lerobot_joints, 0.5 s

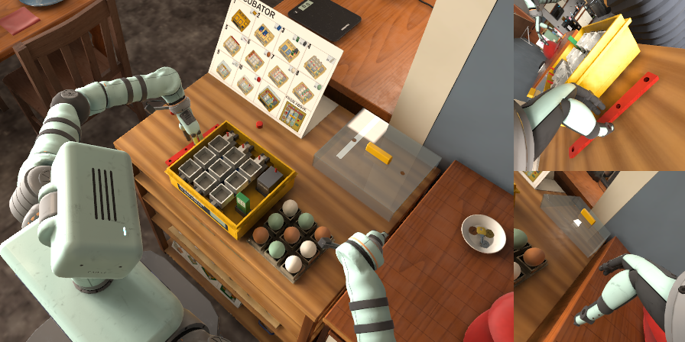R joints 38 65 -26 119 78 -96 78, 490 -280 994, 0 0 -100, 100 0 0, 81, tips 12 -9 103, 18 87 105, 3 88 105. L joints 56 63 -64 65 148 -83 -71, 499 336 859, 0 0 -100, 5 100 0, 27, tips 13 -20 104, 18 -59 105, 3 -59 105. Torso joints 280. Base. Camera 6 -380 1999, 40 37 -84, 68 -74 0
{"right_j1.pos": 38.0, "right_j2.pos": 65.4, "right_j3.pos": -26.5, "right_j4.pos": 119.4, "right_j5.pos": 77.6, "right_j6.pos": -96.1, "right_j7.pos": 78.5, "right_grip.pos": 100, "right_thumb_x.pos": 12.3, "right_thumb_y.pos": -9.4, "right_thumb_z.pos": 103.2, "right_index_x.pos": 17.6, "right_index_y.pos": 87.4, "right_index_z.pos": 104.8, "right_middle_x.pos": 3.2, "right_middle_y.pos": 88.0, "right_middle_z.pos": 105.2, "left_j1.pos": 55.9, "left_j2.pos": 63.0, "left_j3.pos": -64.4, "left_j4.pos": 64.7, "left_j5.pos": 148.3, "left_j6.pos": -82.5, "left_j7.pos": -71.0, "left_grip.pos": 33, "left_thumb_x.pos": 12.7, "left_thumb_y.pos": -19.8, "left_thumb_z.pos": 104.4, "left_index_x.pos": 17.6, "left_index_y.pos": -58.9, "left_index_z.pos": 105.2, "left_middle_x.pos": 3.1, "left_middle_y.pos": -58.9, "left_middle_z.pos": 105.1, "t1.pos": 279.6, "forward.pos": 0.0, "left.pos": 0.0, "turn_left.pos": 0.0}

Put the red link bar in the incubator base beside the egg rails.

{"right_j1.pos": 38.0, "right_j2.pos": 65.4, "right_j3.pos": -26.5, "right_j4.pos": 119.4, "right_j5.pos": 77.6, "right_j6.pos": -96.1, "right_j7.pos": 78.5, "right_grip.pos": 100, "right_thumb_x.pos": 12.4, "right_thumb_y.pos": -9.5, "right_thumb_z.pos": 103.2, "right_index_x.pos": 17.6, "right_index_y.pos": 87.2, "right_index_z.pos": 104.3, "right_middle_x.pos": 3.2, "right_middle_y.pos": 88.2, "right_middle_z.pos": 105.2, "left_j1.pos": 55.3, "left_j2.pos": 62.2, "left_j3.pos": -64.3, "left_j4.pos": 63.8, "left_j5.pos": 147.7, "left_j6.pos": -81.9, "left_j7.pos": -71.8, "left_grip.pos": 16, "left_thumb_x.pos": 12.8, "left_thumb_y.pos": -26.9, "left_thumb_z.pos": 104.4, "left_index_x.pos": 17.6, "left_index_y.pos": -51.4, "left_index_z.pos": 105.2, "left_middle_x.pos": 3.1, "left_middle_y.pos": -50.7, "left_middle_z.pos": 105.2, "t1.pos": 279.7, "forward.pos": 0.0, "left.pos": -0.1, "turn_left.pos": 0.0}
